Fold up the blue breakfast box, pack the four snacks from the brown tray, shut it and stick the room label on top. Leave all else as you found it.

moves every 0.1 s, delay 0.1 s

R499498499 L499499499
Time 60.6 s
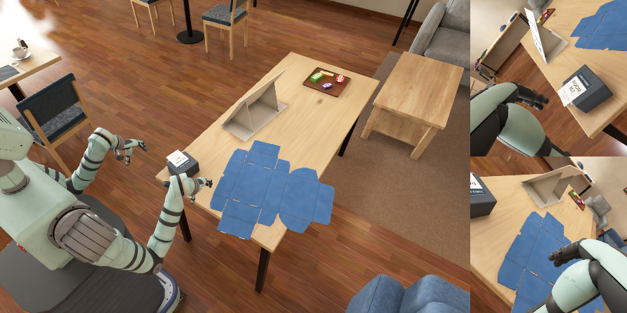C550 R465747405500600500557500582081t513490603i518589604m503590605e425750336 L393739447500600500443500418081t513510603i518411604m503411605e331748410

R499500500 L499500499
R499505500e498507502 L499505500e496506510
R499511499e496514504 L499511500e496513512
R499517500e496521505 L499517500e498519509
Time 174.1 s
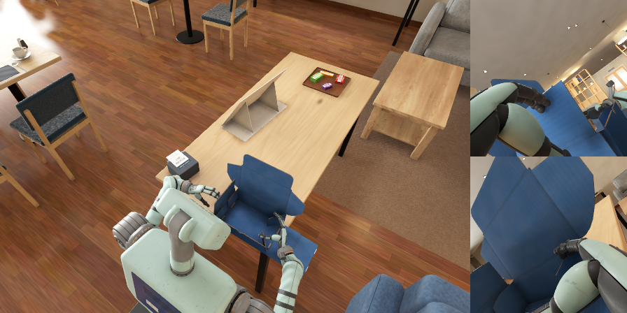C550 R532781387418500557557490582081t522482598i518601597m506602597e530800276 L476773412574554460445583508075t512505605i518417605m504417606e397797377

R501502497500500501500t491506503i500493503m498494503 L524502508510510499500
L525503509509511499500
Rt492499500i500498501m498498501 L524504508508510499500
Rt493496498i500501499 L521505504506507500500
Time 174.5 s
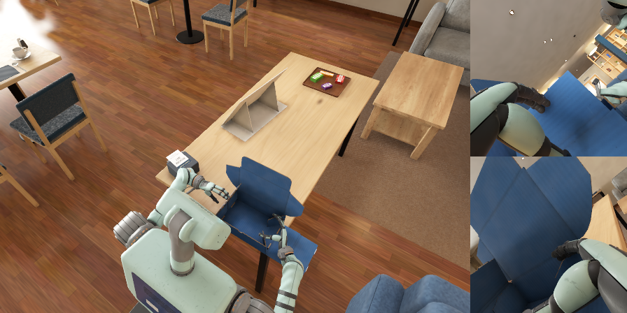C550 R533781386418500557557491582081t520490602i518594600m506598600e530800275 L487775415569558455450582528075t512505605i518417605m504417605e407793389

Rt493493497i500503499m497500500 L518507499505504502500
L514507495505502504500m499500500
Rt493492497i500503499m497500500 L510506493505500506500
Rm497500500 L508504494507499510500
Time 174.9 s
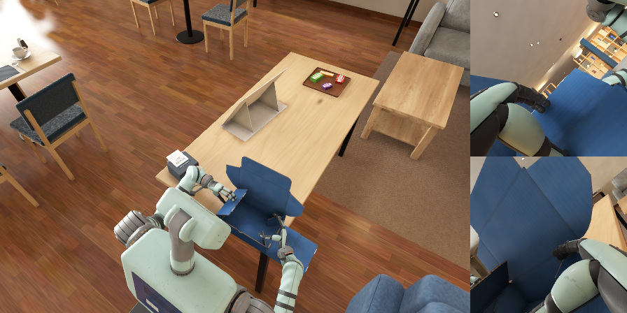C550 R532781386418500557557491582081t519487601i518597599m506599599e530800275 L493779414564564457447577536075t512505605i518417605m503417605e411792391

L506502495508500513500e502495509
Rt493494497 L503500497505500509500e502496506
hold
hold
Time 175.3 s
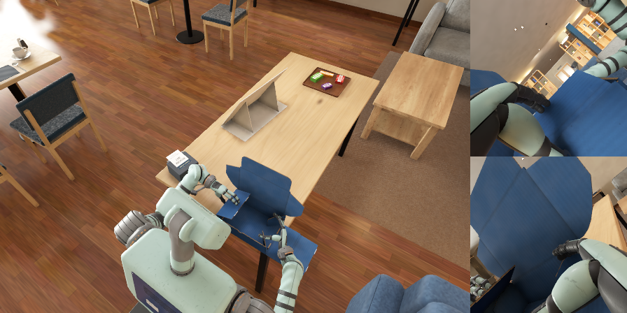C550 R532781386418500557557491582081t521484600i518598599m506600599e530800275 L494780413555574462438567542076t512505605i518417605m503417605e411791394

hold
Rt492500500i500497501m498497502
R501502498t492505502i500494503m498495502
R501503498501501500500t493510504i500491504m498493503
Rt493512503i500491503m497493502 Lm500501500
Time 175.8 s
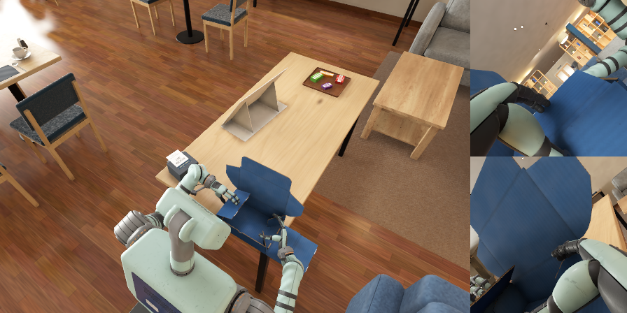C550 R533781386419500558558490581081t520492603i518591602m507596601e529800275 L494780413555574462438567541076t512505605i518417605m503416605e411791394

R500502499t493506502i500495502
R500502499500500500500t494498500i500501500m497499501
Rt495492498i500504499m497501500
Rt495491497i500504498m497502500
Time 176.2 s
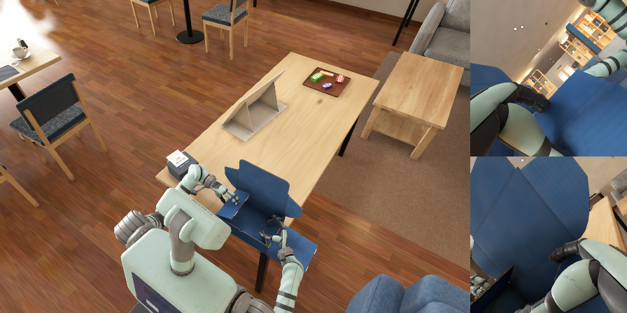C550 R533782386419500558558490581081t518495604i518590603m506594602e529800275 L494780413555574462438567541076t512505605i518417605m503416605e411791394

Rt495491497i500504499
Rt494491497i500503499m497501500
Rt494492497i500503499m497501500
Rt494493497 Lm500502500
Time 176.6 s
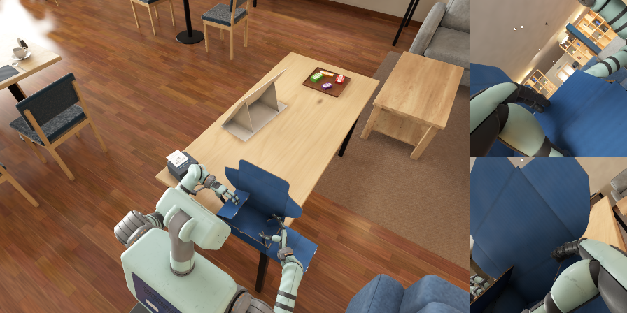C550 R533782386419500558558490581081t519490602i518594601m506596601e529800275 L494780414555574462438567541076t512505605i518417605m503416605e411791394

hold
Rt493494497i500501499 L501500499i500503500m500503500
L502502497504500505500t500496500i500507501m500506501
Rt492494498 L502504495508499512500
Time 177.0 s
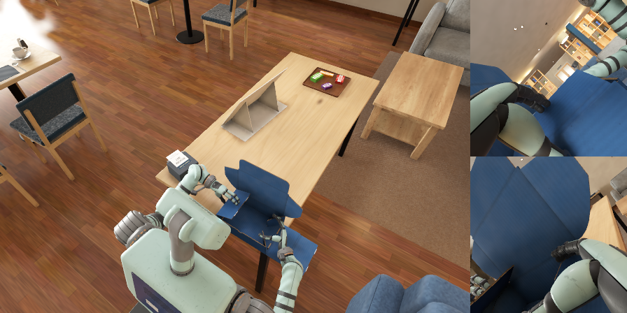C550 R533782386419500558558491581081t521488601i518595600m506596602e529800275 L494781413553577464437564543073t512504605i518419605m503417605e411790394

Ri500501500 L502505496510499515500i500506500m500506500
Rm497501499 L502505498510500515500t500501500
L502505498510500515500i500504500m500505500
L502505498510500515500i500506500m500505500
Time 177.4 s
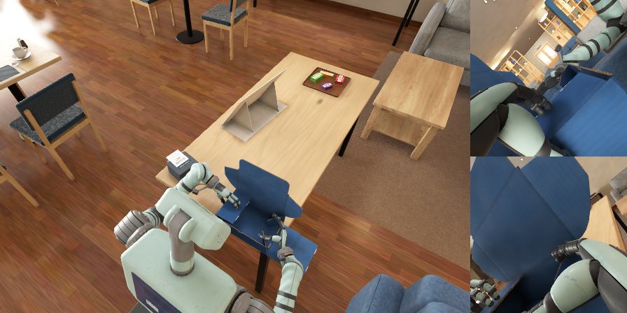C550 R533782386419500558558491581081t521486601i518597600m506597601e529800275 L494784412532593479423538551066t512503605i517424605m503423605e410786401

L501506498510500515500i500506500m500505500e504488516
L501506499510500516500t501496500i500503500m500501500e506487515
L501506499510500516500t501493501i500503500e506486516
L500507499510500515500t500492500i500504500m500501500
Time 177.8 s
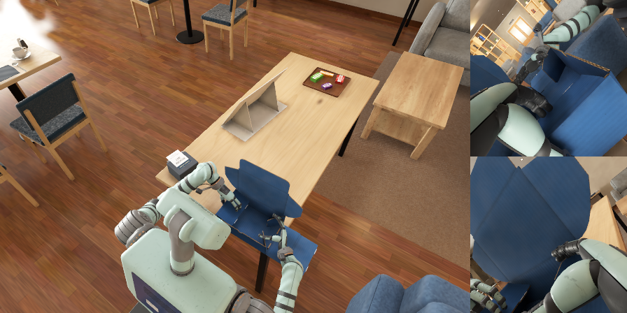C550 R532782386419500558558491581081t521486601i518597600m506597601e529800275 L494788413509599494417510555059t513498605i517429605m503425605e411780408

L499506500506500510500t500494500m500502500
L498504501t500496500i500503500m500503500
L497504501t500496500i500504500m500504500
L497504501i500505500m500504500
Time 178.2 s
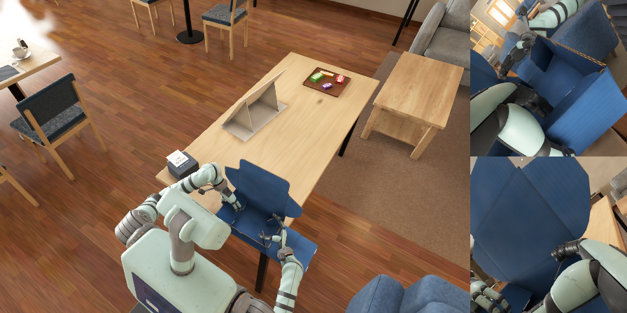C550 R533781386419500558558491581081t521486601i518597600m506597601e529800275 L493790413503600498417503555051t513493605i517431605m503428605e412778410

L498504501t500497500
L498503501t500497500i500505500m500503500
L498504501t500497500i500505500m500503500
L498506501t500497499i500505500m500503500
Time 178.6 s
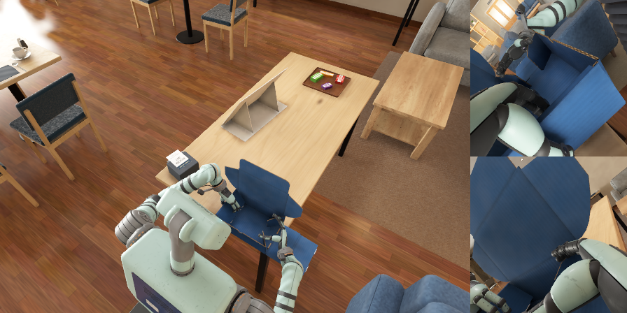C550 R533781386419500558558491581081t521486601i518597600m506597601e529800275 L492792414503600498417504555044t513490605i517434605m503432605e411779409

L498507501t500496499i500506500m500504500
L498507500t500496499i500506500m500504500
L499507500t500496499i500507499m500505499
L499507500t500495499i500507499m500505499
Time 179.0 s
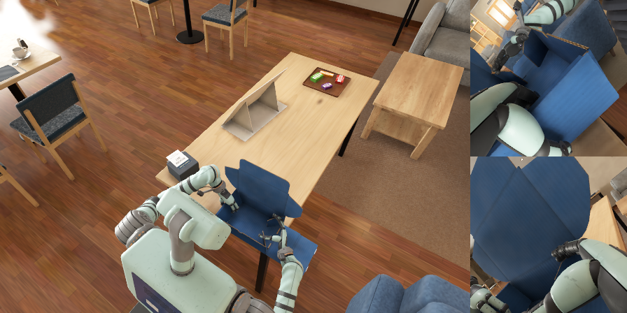C550 R533781386419500558558491581081t521486601i518597600m506597601e529800275 L491795414503600498417504555035t513485604i517439605m503437605e410780407

L499504500t500494499i500507499m500505499
Lt500494500i500507500m500504500
Lt500494499i500508499m500504500
L499501500t501493499i500509498m500505499
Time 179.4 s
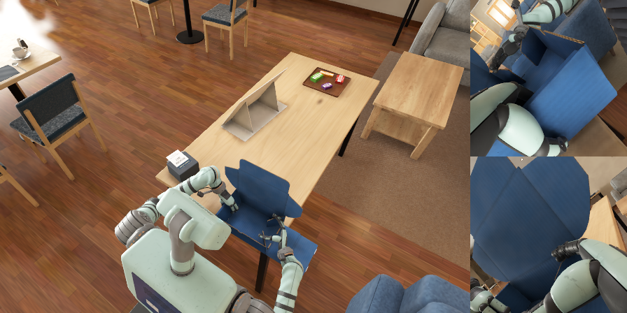C550 R533781386419500558558491581081t521486601i518597600m506597601e529800275 L491796414503600498417504555025t513479604i517442605m503441605e410781407

Lt501493499i500510498
L498499501t501492499i500510498m500505499
L497498502t501491498i500511498
L497497502t501490498i500512497
L497496502t501490497i500513496m501506498
